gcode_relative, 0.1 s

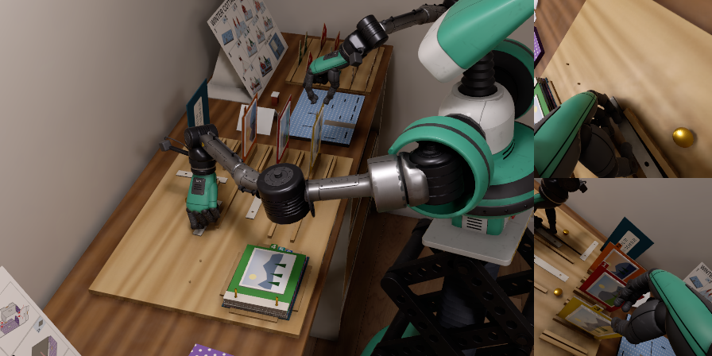R 447 -103 1039, 4 0 -100, 97 25 4, 14, tips 15 32 124, 24 62 125, 6 61 125, -10 40 66, -21 39 59. L 582 223 824, -8 -39 -92, 20 -91 37, 18, tips 17 -24 107, 17 -69 108, 6 -44 74, -10 -40 66, -22 -39 60. Base. Camera -208 1284 1923, 41 -69 -60, -86 -51 0

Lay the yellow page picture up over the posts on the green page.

T1 G91 G1 X0.0 Y0.0 Z0.0 A0.0 B0.0 C0.0 S14.4
T2 G91 G1 X-1.0 Y2.8 Z2.0 A0.0 B0.0 C0.0 S19.3
